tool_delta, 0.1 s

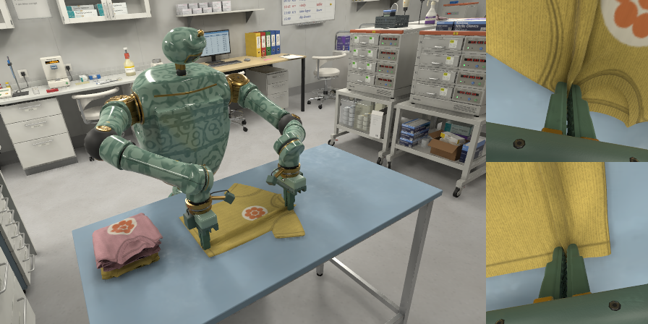R -149 591 716, 0 100 0, 52 1 -85, 3. L 111 591 883, 0 100 1, -52 -1 85, 4. Base. Camera 606, -3 43 90, 100 7 0

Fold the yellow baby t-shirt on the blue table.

R500497495504500498497 L500506490498500499497 B500500500
